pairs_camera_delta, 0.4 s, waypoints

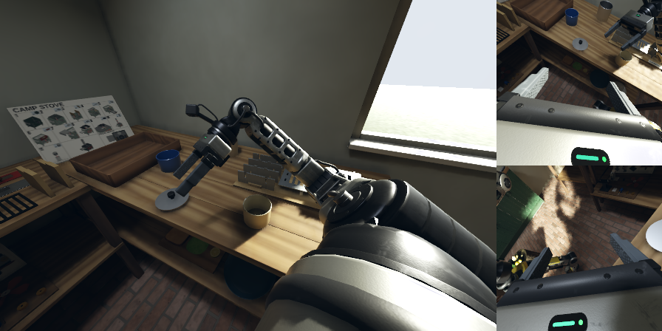R -149 33 368, -64 75 -14, -43 -20 88, 110. L -297 78 76, 0 9 100, 100 6 -1, 110. Base. Head -51 33. Camera 1215, 0 -84 -54

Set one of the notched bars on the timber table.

R: position x=-15 y=-28 z=+112 rotation rx=-0.5 ry=+5.8 rz=+1.0 | L: position x=+0 y=+0 z=+0 | base forward=+0 left=+0 turn_left=+0.0
